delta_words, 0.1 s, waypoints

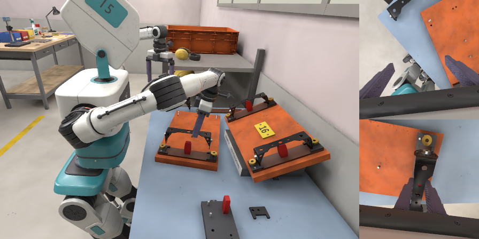R 90 493 806, -21 98 3, -17 0 -99, 28. L -92 388 1152, 0 100 0, 88 0 -47, 128. Base. Camera 1497, 2 47 88, 100 -4 0

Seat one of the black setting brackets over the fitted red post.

R right 1 down 3 tipaway 0 close 28 L up 1 B500500500
